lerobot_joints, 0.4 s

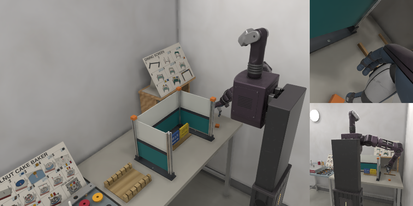R joints 51 72 -101 89 25 -9 57, 421 -359 115, 0 1 -100, 97 26 0, 41, tips 12 12 104, 18 66 106, 4 66 106, -11 66 102, -23 69 92. Torso joints 862. Base. Camera -344 1094 1157, 59 -64 -50, -76 -65 -7
{"j1.pos": 51.4, "j2.pos": 71.5, "j3.pos": -101.3, "j4.pos": 89.4, "j5.pos": 25.4, "j6.pos": -9.1, "j7.pos": 57.3, "grip.pos": 51, "thumb_x.pos": 12.3, "thumb_y.pos": 12.3, "thumb_z.pos": 104.4, "index_x.pos": 17.9, "index_y.pos": 66.0, "index_z.pos": 105.5, "middle_x.pos": 3.6, "middle_y.pos": 65.8, "middle_z.pos": 105.6, "ring_x.pos": -10.8, "ring_y.pos": 66.2, "ring_z.pos": 102.0, "little_x.pos": -22.7, "little_y.pos": 68.5, "little_z.pos": 91.9, "t1.pos": 861.6, "forward.pos": 0.0, "left.pos": 0.0, "turn_left.pos": 0.0}

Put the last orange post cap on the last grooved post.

{"j1.pos": 37.0, "j2.pos": 64.8, "j3.pos": -91.3, "j4.pos": 73.6, "j5.pos": 18.6, "j6.pos": 1.1, "j7.pos": 58.8, "grip.pos": 52, "thumb_x.pos": 12.1, "thumb_y.pos": 12.1, "thumb_z.pos": 104.4, "index_x.pos": 17.8, "index_y.pos": 66.8, "index_z.pos": 105.5, "middle_x.pos": 3.6, "middle_y.pos": 65.9, "middle_z.pos": 105.6, "ring_x.pos": -10.8, "ring_y.pos": 66.3, "ring_z.pos": 102.0, "little_x.pos": -22.7, "little_y.pos": 68.5, "little_z.pos": 91.9, "t1.pos": 861.7, "forward.pos": 0.0, "left.pos": 0.0, "turn_left.pos": 0.0}
